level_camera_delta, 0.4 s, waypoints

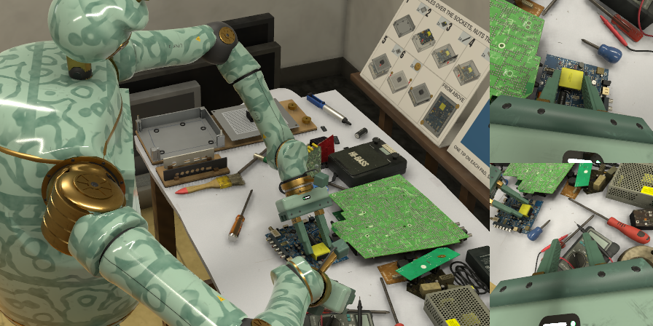R 174 1056 1117, 44 67 60, 81 0 -59, 40. L 157 1132 1345, 31 74 -60, -89 1 -46, 37. Base. Camera 1159, 0 56 83, 100 0 0

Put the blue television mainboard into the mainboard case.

R500500500 L499497500500500500463 B500500500
